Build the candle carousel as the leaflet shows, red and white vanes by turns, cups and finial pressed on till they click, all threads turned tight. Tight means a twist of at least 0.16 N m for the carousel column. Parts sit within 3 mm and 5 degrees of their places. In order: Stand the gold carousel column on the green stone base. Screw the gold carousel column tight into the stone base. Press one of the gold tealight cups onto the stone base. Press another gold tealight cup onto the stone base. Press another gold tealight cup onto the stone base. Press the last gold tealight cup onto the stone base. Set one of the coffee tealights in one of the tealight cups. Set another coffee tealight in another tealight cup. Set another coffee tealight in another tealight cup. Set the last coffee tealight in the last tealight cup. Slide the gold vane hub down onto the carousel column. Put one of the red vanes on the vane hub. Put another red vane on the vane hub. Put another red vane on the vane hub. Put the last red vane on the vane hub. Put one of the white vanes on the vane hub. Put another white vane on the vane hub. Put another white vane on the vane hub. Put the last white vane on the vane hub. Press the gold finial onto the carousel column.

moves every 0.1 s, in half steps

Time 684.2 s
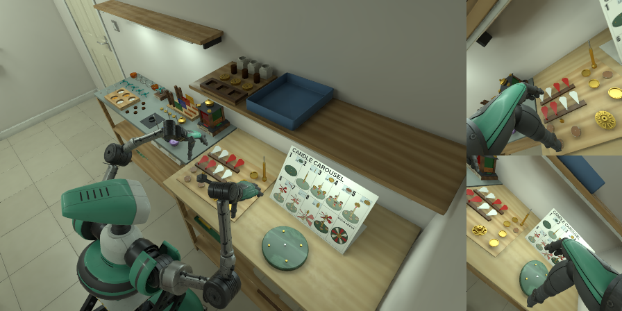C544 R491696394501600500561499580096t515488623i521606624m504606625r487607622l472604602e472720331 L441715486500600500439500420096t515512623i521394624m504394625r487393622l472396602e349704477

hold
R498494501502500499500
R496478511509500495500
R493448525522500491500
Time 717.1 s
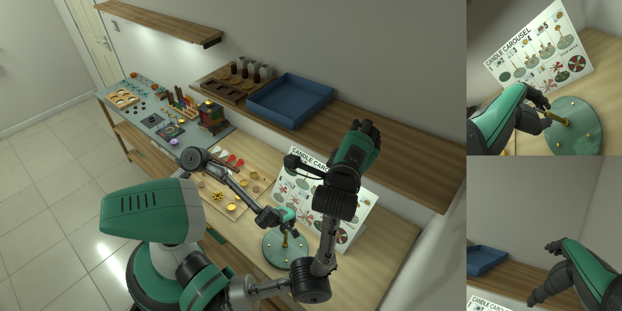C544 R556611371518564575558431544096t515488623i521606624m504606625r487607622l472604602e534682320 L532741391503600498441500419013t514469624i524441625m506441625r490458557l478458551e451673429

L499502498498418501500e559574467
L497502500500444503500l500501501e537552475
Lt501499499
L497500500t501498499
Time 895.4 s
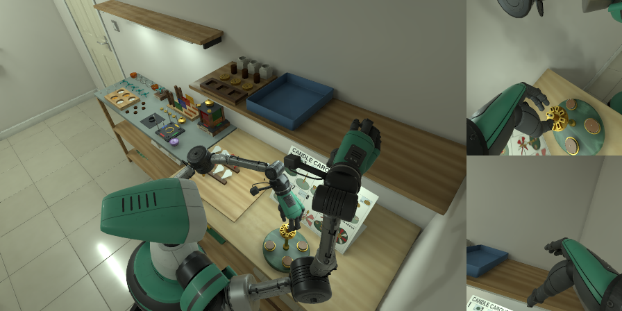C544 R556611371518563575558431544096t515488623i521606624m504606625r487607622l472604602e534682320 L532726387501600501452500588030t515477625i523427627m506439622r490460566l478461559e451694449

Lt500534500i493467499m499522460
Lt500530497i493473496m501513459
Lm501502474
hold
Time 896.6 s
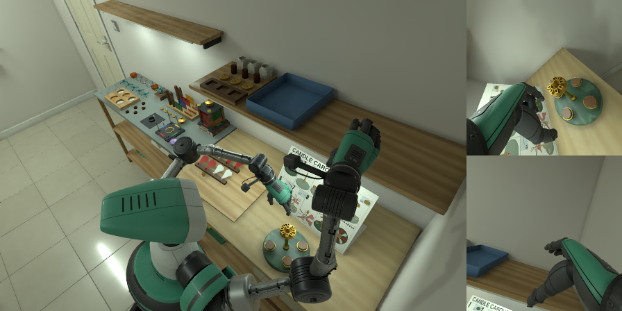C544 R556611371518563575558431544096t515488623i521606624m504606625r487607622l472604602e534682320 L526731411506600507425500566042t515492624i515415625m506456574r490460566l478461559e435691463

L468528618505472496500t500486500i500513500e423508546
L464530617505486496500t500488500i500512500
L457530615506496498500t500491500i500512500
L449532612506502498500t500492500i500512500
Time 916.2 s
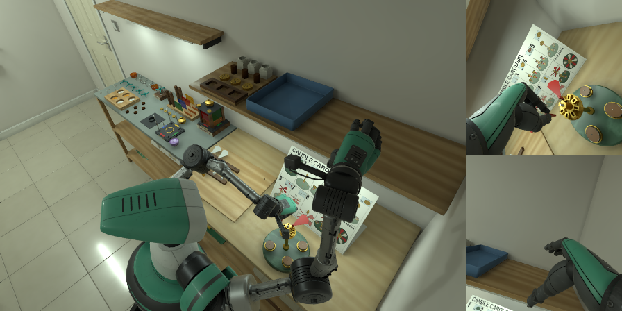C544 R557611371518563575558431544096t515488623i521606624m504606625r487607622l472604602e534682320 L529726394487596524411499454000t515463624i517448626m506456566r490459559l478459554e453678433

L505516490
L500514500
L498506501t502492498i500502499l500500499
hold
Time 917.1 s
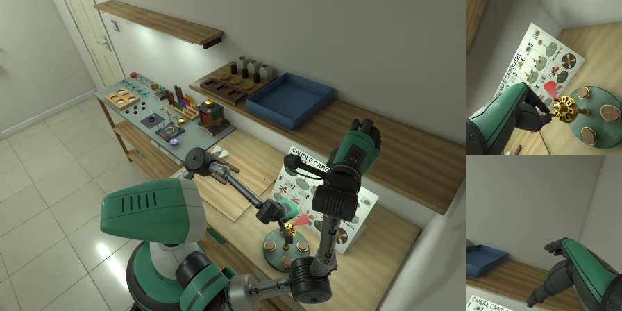C544 R557611371518563575558431544096t515488623i521606624m504606625r487607622l472604602e534682320 L530728393488596524412501452000t515463625i517448626m506456566r490459559l478459553e454679431

L496506498518492460500e497498505
L496506495513494470500
L499506498
L501506502
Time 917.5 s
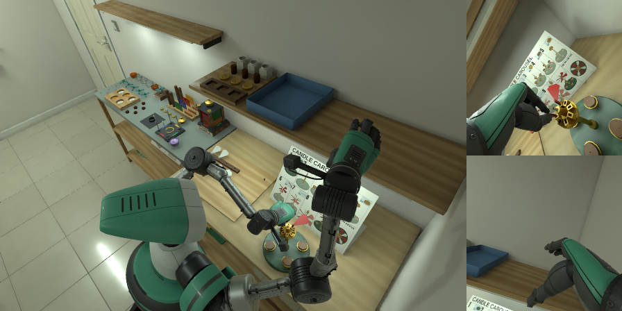C544 R556611371518563575558431544096t515488623i521606624m504606625r487607622l472604602e534682320 L530730392504595531416520450000t515463625i517448626m506456566r490459559l478459553e454679432

L501506502
L500506500
L499508498
hold
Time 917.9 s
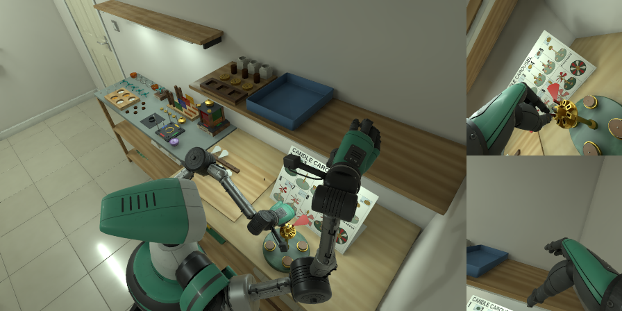C544 R556611371518563575558431544096t515488623i521606624m504606625r487607622l472604602e534682320 L530730392504595531416520450000t515463625i517448626m506456566r490459559l478459553e454679432

hold
hold
hold
hold
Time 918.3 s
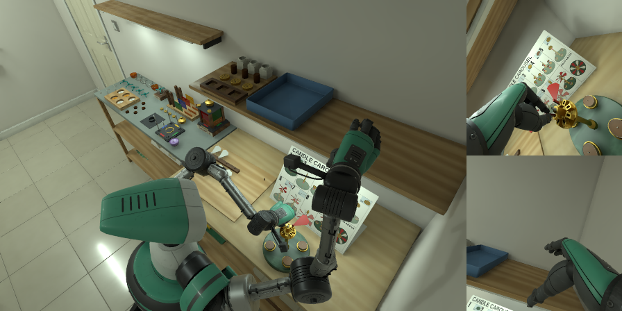C544 R556611371518563575558431544096t515488623i521606624m504606625r487607622l472604602e534682320 L530730392504595531416520450000t515463625i517448626m506456566r490459559l478459553e454679432

hold
L500498500
L500494500
L498492501
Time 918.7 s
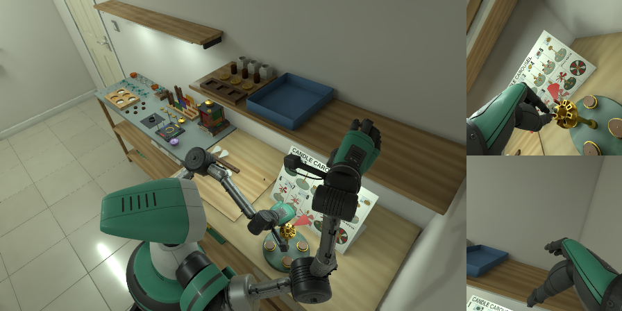C544 R557611371518563575558431544096t515488623i521606624m504606625r487607622l472604602e534682320 L530730392504595531416520450000t515463625i517448626m506456566r490459559l478459553e454679432

L498490501
hold
L500496500
hold
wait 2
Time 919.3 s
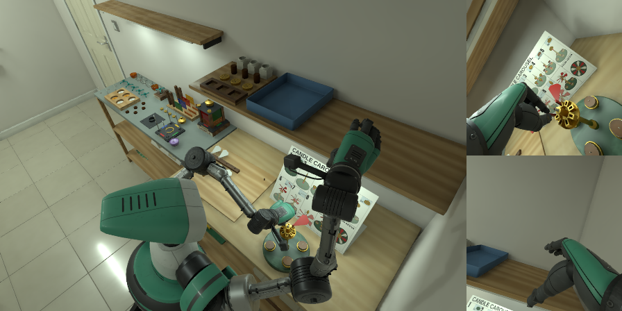C544 R556611371518563575558431544096t515488623i521606624m504606625r487607622l472604602e534682320 L530729393504595531416520450000t515463625i517448626m506456566r490459559l478459553e454679432

hold
hold
L502500499504506507500
L505500496508512515500
L505502496
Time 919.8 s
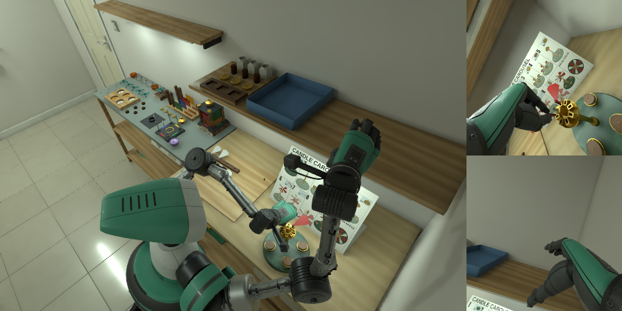C544 R556611371518564575558431544096t515488623i521606624m504606625r487607622l472604602e534682320 L531729392500594534412516455000t515463625i517448626m506456566r490459559l478459553e454679431

L502506499
L500506500
L498506501
L497506500
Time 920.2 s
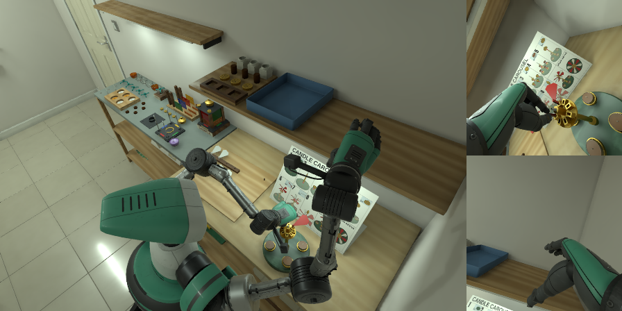C544 R556611371518563575558431544096t515488623i521606624m504606625r487607622l472604602e534682320 L531730392500594534412516455000t515463625i517448626m506456566r490459559l478459553e455679431

L499506498
hold
hold
hold
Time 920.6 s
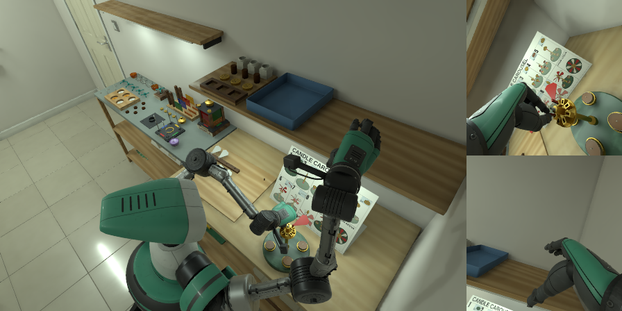C544 R556611371518563575558431544096t515488623i521606624m504606625r487607622l472604602e534682320 L531730392500594534412516455000t515463625i517448626m506456566r490459559l478459553e455679431

hold
hold
hold
L501498502
L501494502
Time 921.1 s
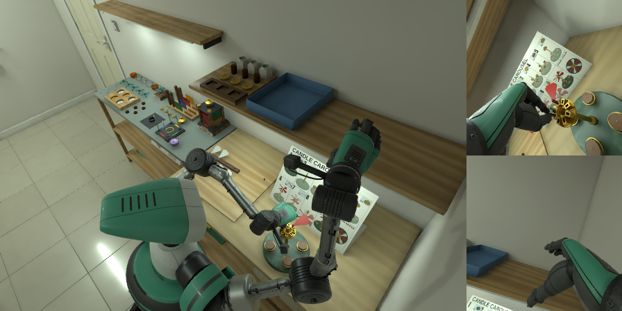C544 R556611371518563575558431544096t515488623i521606624m504606625r487607622l472604602e534682320 L531730392500594534412516455000t515463625i517448626m506456566r490459559l478459553e455679431

L500490500
L500490500
L498492501
hold
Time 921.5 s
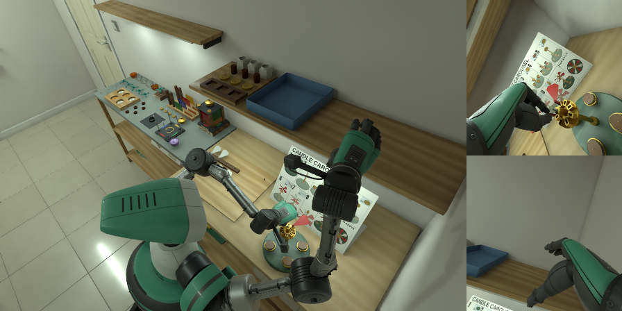C544 R556611371518563575558431544096t515488623i521606624m504606625r487607622l472604602e534682320 L531729392500594534412516455000t515463625i517448626m506456566r490459559l478459553e455679431

L499498498
hold
hold
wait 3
L501502502499498508500
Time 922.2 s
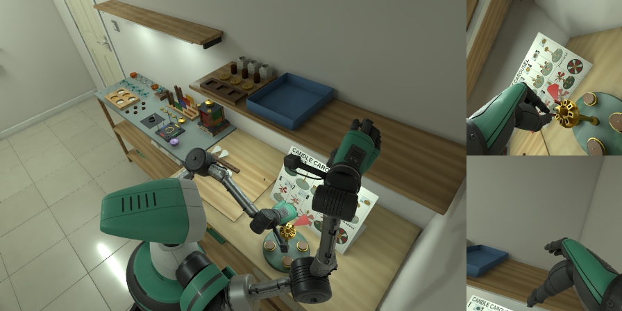C544 R556611371518563575558431544096t515488623i521606624m504606625r487607622l472604602e534682320 L531728392500594534412516455000t515463625i517448626m506456566r490459559l478459553e455679431

L503502503498494515500
L503504503498496513500
L501506502
L500506500
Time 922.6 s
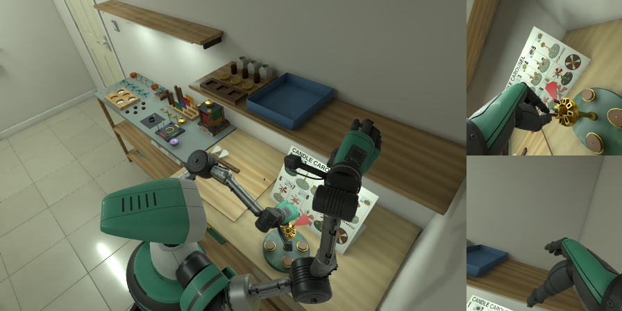C544 R557611371518563575558431544096t515488623i521606624m504606625r487607622l472604602e534682320 L531730393491594533412509453000t515463625i517448626m506456566r490459559l478459553e456680429

L500504500
L500506500
L500506500
hold
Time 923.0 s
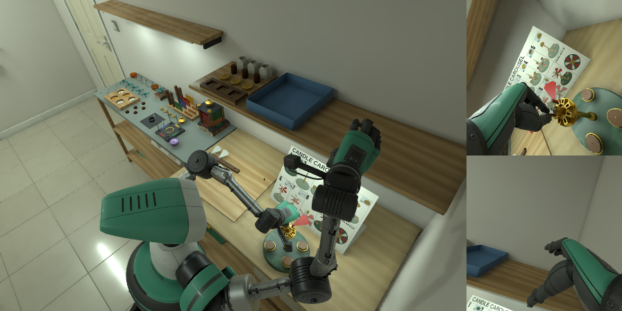C544 R556611371518563575558431544096t515488623i521606624m504606625r487607622l472604602e534682320 L531730393492594533412509453000t515463625i517448626m506456566r490459559l478459553e456681429

hold
hold
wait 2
L498498501
L498494501
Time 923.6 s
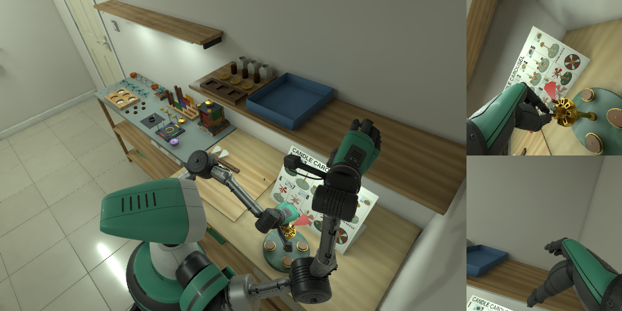C544 R556611371518563575558431544096t515488623i521606624m504606625r487607622l472604602e534682320 L531730393492594533412509453000t515463625i517448626m506456566r490459559l478459553e456681429

L498490501
L500490500
hold
hold
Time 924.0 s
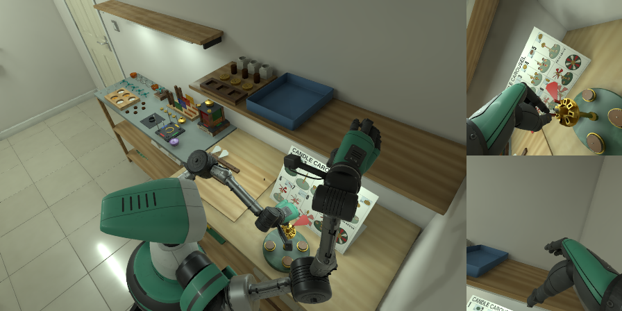C544 R556611371518563575558431544096t515488623i521606624m504606625r487607622l472604602e534682320 L531729393492594533412509453000t515463625i516448626m506456566r490459559l478459553e456680429

hold
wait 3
L502500499497496503500
L503504500494494505500
L503506500
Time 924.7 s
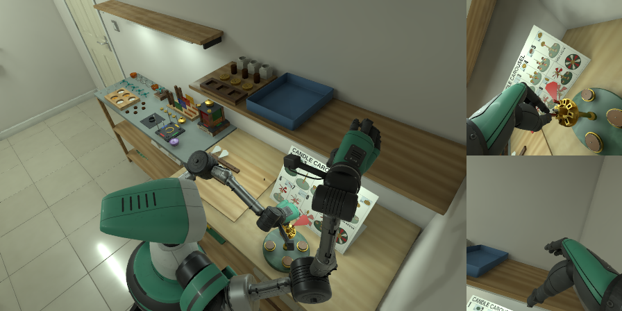C544 R556611371518563575558431544096t515488623i521606624m504606625r487607622l472604602e534682320 L531729392489595531413506451000t515463625i516448626m506456566r490459559l478459553e457681429

L501506502
L500506500
L500506500
hold
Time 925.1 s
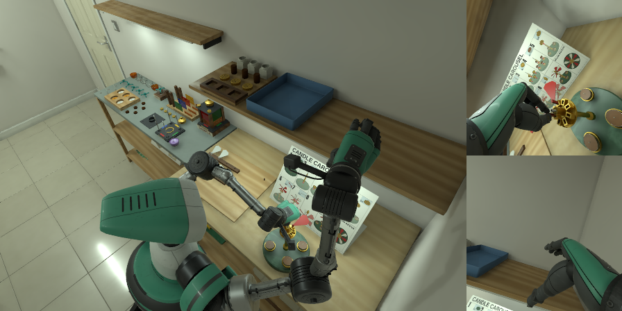C544 R556611371518563575558431544096t515488623i521606624m504606625r487607622l472604602e534682320 L532730392489595530413506450000t515462625i516448626m506456566r490459559l478459553e457682429

L498504501500500503500
hold
hold
hold
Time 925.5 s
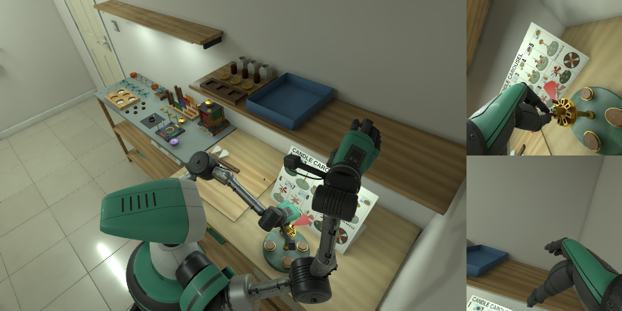C544 R556611371518563575558431544096t515488623i521606624m504606625r487607622l472604602e534682320 L531730393488595530413505450000t515462625i516448626m506456566r490459559l478459553e457682429

hold
hold
L500498500
L500492500
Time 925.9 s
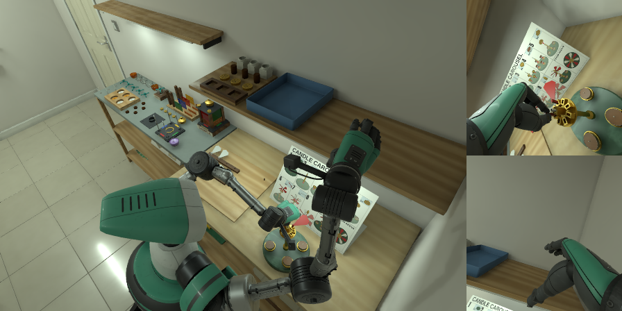C544 R556611371518563575558431544096t515488623i521606624m504606625r487607622l472604602e534682320 L531730393488595530413505450000t515462625i516448626m506456566r490459559l478459553e457682429

L500490500
L500490500
hold
L499496498
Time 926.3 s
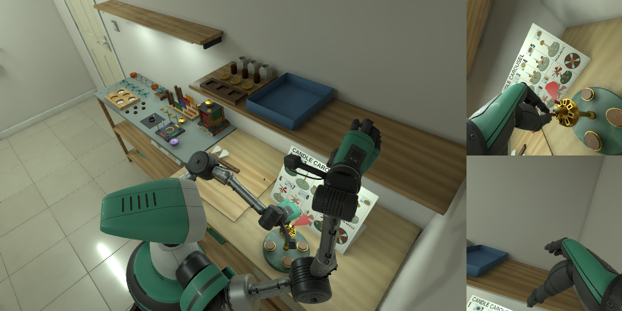C544 R556611371518563575558431544096t515488623i521606624m504606625r487607622l472604602e534682320 L531729393487595530413504450000t515462625i516448626m506456566r490459559l478459553e457681428

hold
hold
hold
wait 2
L498504501
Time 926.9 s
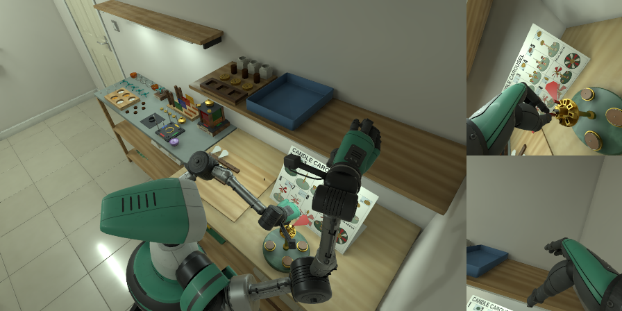C544 R556611371518563575558431544096t515488623i521606624m504606625r487607622l472604602e534682320 L531729392488594530413505450000t515462625i516448626m506456566r490459559l478459553e457681428

L497508500500500503500
L498508501
L500506500
L500506500
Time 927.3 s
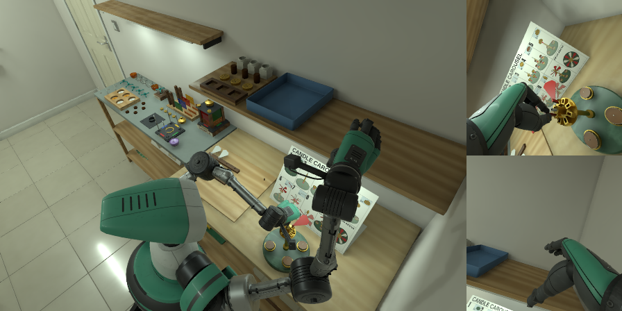C544 R556611371518563575558431544096t515488623i521606624m504606625r487607622l472604602e534682320 L531730393486594530413503450000t515462625i516448626m506456566r490459559l478459553e457682429

L499506498
hold
hold
L500500500
hold
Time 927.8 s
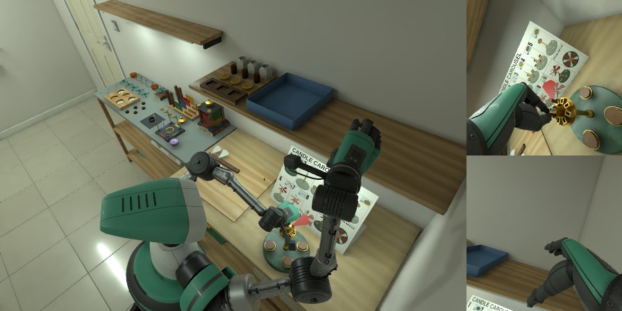C544 R556611371518563575558431544096t515488623i521606624m504606625r487607622l472604602e534682320 L531731392486594530413503450000t515462625i516447626m506456566r490459559l478459553e457682429

hold
hold
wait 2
L497504500497500497500e495494504
L496508501498498494500
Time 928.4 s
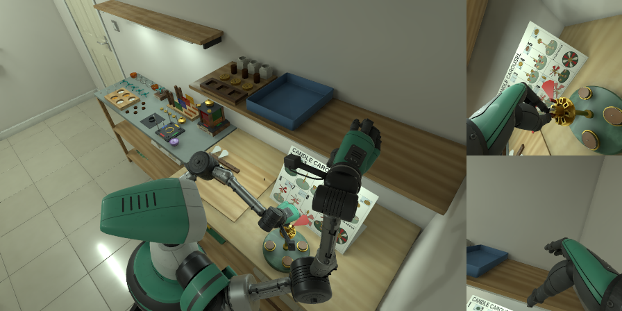C544 R557611371518563575558431544096t515488623i521606624m504606625r487607622l472604602e534682320 L531732392488595529413504450000t515462625i516447626m506456566r490459559l478459553e457682429

L497506503498498494500
L498502501496500495500
L498500501
hold
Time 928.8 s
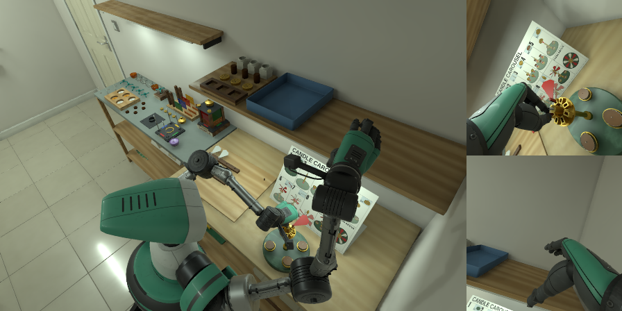C544 R556611371518563575558431544096t515488623i521606624m504606625r487607622l472604602e534682320 L531733393490596527414505450000t515462625i516447626m506456566r490459559l478459553e456682431

hold
L500500500
hold
hold
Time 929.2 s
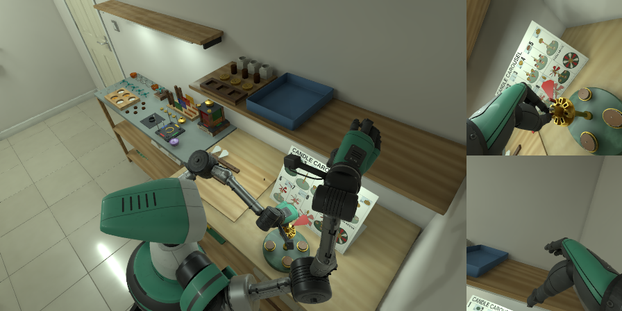C544 R556611371518563575558431544096t515488623i521606624m504606625r487607622l472604602e534682320 L531733393490596527414505450000t515462625i516447626m506456566r490459559l478459553e456682431

L500500500500502503500t501494498i500502499
L500500500501504504500t500498500i500501500
Lt500501500i500499500
Lt500501500
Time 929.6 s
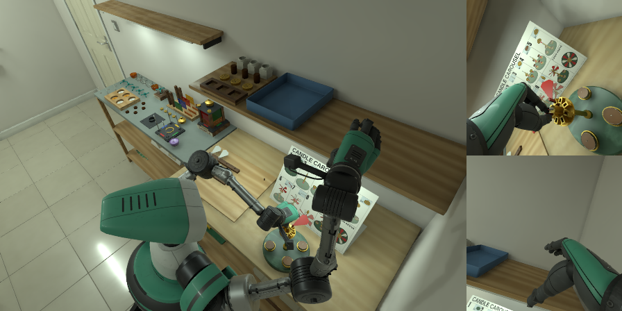C544 R556611371518563575558431544096t515488623i521606624m504606625r487607622l472604602e534682320 L531733393489595528413504451000t515464625i516448626m506456566r490459559l478459553e457682431

L498498501t500501499i499497500
L497496503t500502500i499495501
L497492505t501504499i499490500m500500501r500500501l500500501
L497486505t500504499i499489499m500500504r500500502l500500502
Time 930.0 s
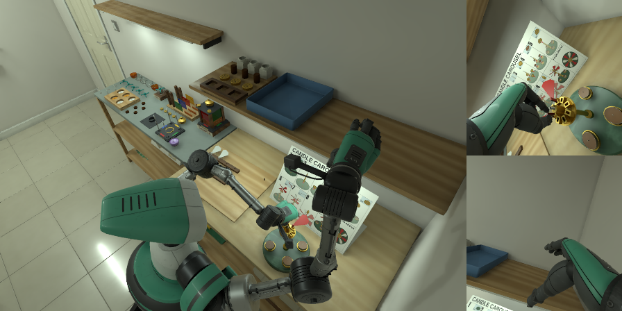C544 R556611371518563575558431544096t515488623i521606624m504606625r487607622l472604602e534682320 L530732393489595528413504451003t515467624i516443626m506456567r490459560l478459554e456682431

L495474507500496500500t500501500i499494499m500500506
L491466514500490500500t500498500i500498500m500500505r500500502l500500502
L473470539499480498500i500501500m500501503r500500502
L453480568495472497500t500498500i500502500m500500502l500500502
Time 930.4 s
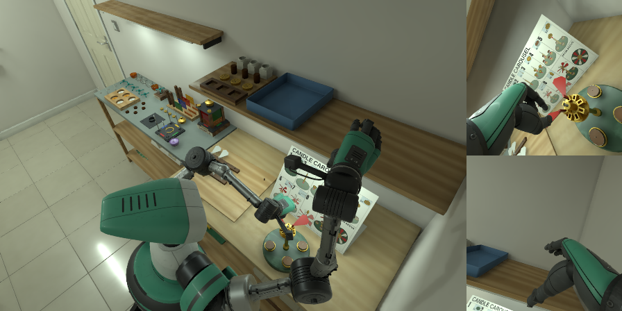C544 R557611371518563575558431544096t515488623i521606624m504606625r487607622l472604602e534682320 L526726399487596526419504442003t515466624i516440625m507457573r490459562l478460556e454680433

L436494591493466495500r500500502e450488571
L430508602495466497500l500500502e440488574
L425518603496466495500r499500502e428478566
L424524601496466495500e425488566
